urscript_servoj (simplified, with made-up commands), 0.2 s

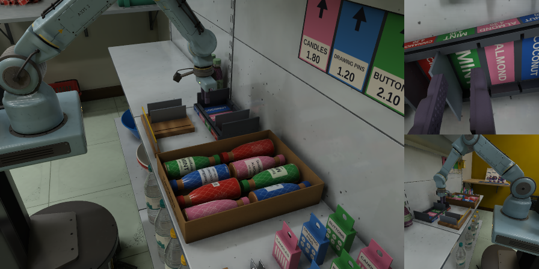R joints 7 47 11 98 -25 39 3, 608 0 122, 4 -1 -100, 3 100 -1, 24. Torso joints 434. Camera 232 -980 641, 29 79 -54, 94 -35 -1
servoj([0.1222, 0.8227, 0.1844, 1.7101, -0.4324, 0.6869, 0.0602])
rq_move(170)
set_torso([0.434])

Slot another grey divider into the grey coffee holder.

servoj([0.0792, 0.7303, 0.1976, 1.8717, -0.4264, 0.6306, 0.1588])
